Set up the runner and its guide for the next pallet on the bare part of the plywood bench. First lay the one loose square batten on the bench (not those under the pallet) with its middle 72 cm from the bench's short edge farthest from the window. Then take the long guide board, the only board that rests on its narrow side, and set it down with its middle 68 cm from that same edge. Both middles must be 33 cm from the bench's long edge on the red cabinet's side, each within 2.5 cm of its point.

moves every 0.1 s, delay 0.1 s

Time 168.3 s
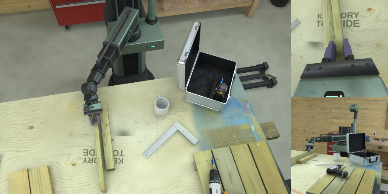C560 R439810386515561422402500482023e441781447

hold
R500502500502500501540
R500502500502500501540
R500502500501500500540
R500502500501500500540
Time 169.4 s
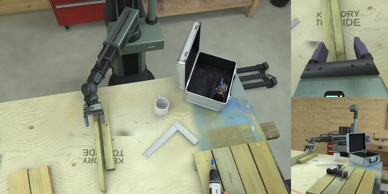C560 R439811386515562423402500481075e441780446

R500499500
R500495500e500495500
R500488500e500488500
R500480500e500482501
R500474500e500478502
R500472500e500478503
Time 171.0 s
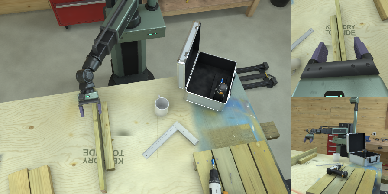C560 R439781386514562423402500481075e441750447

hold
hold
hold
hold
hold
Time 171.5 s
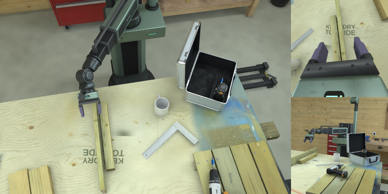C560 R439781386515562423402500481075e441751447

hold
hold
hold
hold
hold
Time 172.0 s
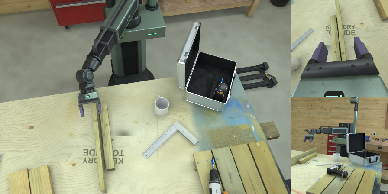C560 R439781386515562423402500481075e441751447

done
